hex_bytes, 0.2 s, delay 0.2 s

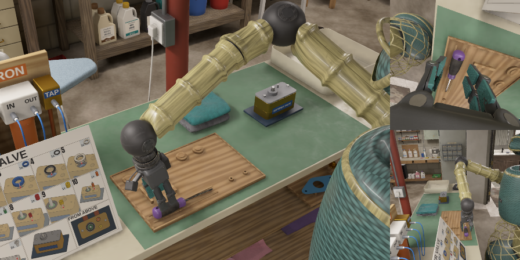R -67 958 976, 21 97 15, -57 0 82, 50. Base. Camera 1043, 2 60 80, 100 -3 0

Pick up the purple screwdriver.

7FE8068398008008009C5800800800
